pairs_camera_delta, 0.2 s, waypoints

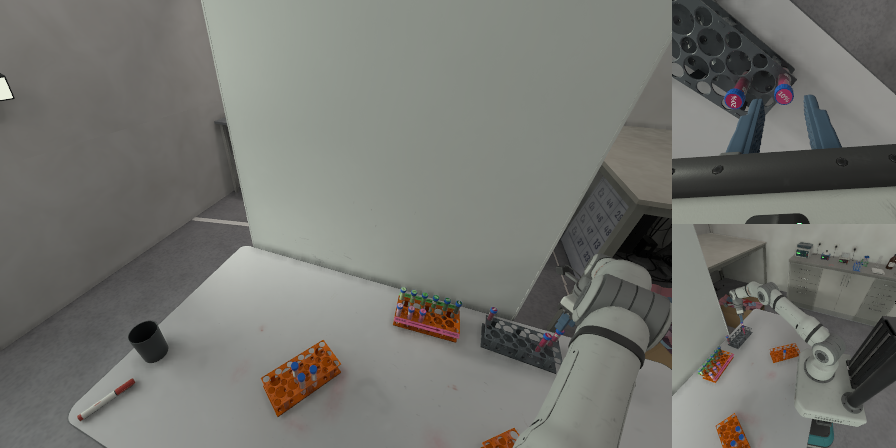R 690 301 865, 0 82 58, 94 -19 27, 36. Base. Camera 872, 0 -82 -57

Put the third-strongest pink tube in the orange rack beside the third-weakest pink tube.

position x=+0 y=+7 z=+6
